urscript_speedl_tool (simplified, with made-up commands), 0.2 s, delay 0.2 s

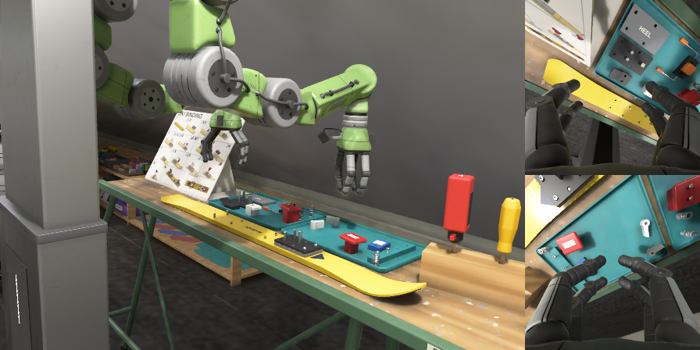R 230 253 1121, 0 100 -1, -18 1 98, 16, tips 19 -16 147, 18 16 146, -18 16 147, -18 -16 147. L -105 239 1378, 0 100 0, 94 0 -33, 94, tips 18 55 147, 18 -55 147, -18 -55 147, -18 55 147. Base. Camera 1249, 1 20 98, 100 -4 0

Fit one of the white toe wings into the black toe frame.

right: speedl(in_tool([0.035, 0.133, 0.112, -0.02, -0.03, -0.39]), a=5)
right: rq_move(221)
right: set_thumb([0.000, 0.000, 0.000])
right: set_index([0.000, 0.000, 0.000])
right: set_middle([0.000, 0.000, 0.000])
right: set_ring([0.000, 0.000, 0.000])
left: speedl(in_tool([0.000, 0.000, 0.000, 0.00, 0.00, 0.00]), a=5)
left: rq_move(64)
left: set_thumb([0.000, 0.000, 0.000])
left: set_index([0.000, 0.000, 0.000])
left: set_middle([0.000, 0.000, 0.000])
left: set_ring([0.000, 0.000, 0.000])
set_base([0.000, 0.000, 0.00])
